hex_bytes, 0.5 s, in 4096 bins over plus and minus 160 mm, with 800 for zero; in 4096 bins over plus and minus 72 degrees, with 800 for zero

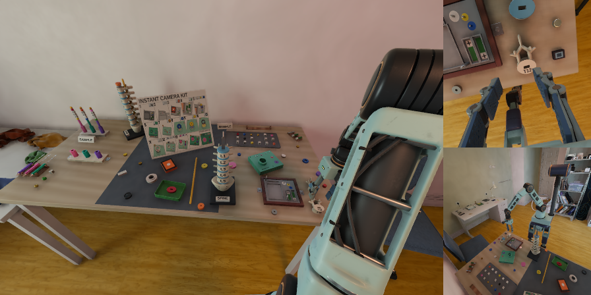R 402 591 422, -1 100 -1, 100 1 -5, 57. Base. Camera 702, 0 63 78, 100 0 0

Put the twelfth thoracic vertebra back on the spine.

7D58DF9A77FB7FC80D96B800800800
